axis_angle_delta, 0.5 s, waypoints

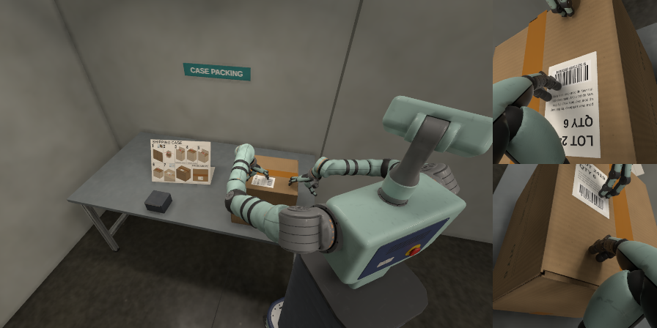R 392 -56 321, -13 -7 -99, 88 46 -15, 81, tips 12 -32 89, 18 110 89, 4 111 89. L 532 138 329, 0 23 -97, -5 97 23, 81, tips 13 31 89, 18 -110 90, -2 -112 91. Base. Camera -248 485 1157, 72 -27 -64, -36 -93 0

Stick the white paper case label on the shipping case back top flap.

right position: 0.1 -0.1 -0.5; rotation: -0.36 0.93 0.06 1.6; thumb: 0.0 0.0 0.0; index: 0.0 0.0 0.0; middle: 0.0 -0.1 0.3
left position: -4.3 -1.1 -0.8; rotation: 0.80 0.48 -0.36 1.6; thumb: -0.1 0.0 0.0; index: 0.0 0.0 0.0; middle: 0.8 0.0 0.2
base: 0.0 0.0 0.0
